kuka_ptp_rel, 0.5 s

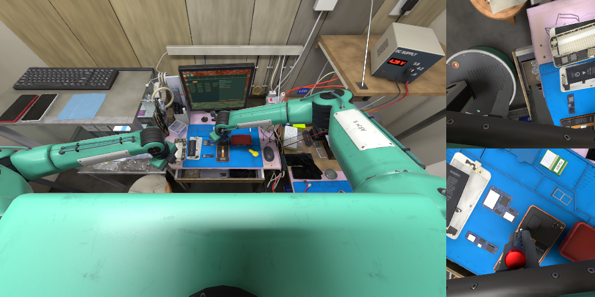R joints 73 14 -111 85 -115 54 -138, 570 28 67, 16 16 -97, 65 -76 -1, 6. L joints 51 57 -83 127 57 -82 -44, 394 238 134, 0 0 -100, 91 -42 0, 26. Torso joints 742. Base. Head 0 60. Camera 121 1 766, 50 0 -87, 0 -100 0

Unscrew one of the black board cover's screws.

R: PTP_REL {A1 0.51, A2 -0.19, A3 0.16, A4 0.57, A5 -0.52, A6 0.90, A7 1.79}
R: GRIP(0.0)
L: PTP_REL {A1 -0.02, A2 0.03, A3 -0.01, A4 0.08, A5 -0.06, A6 0.00, A7 0.05}
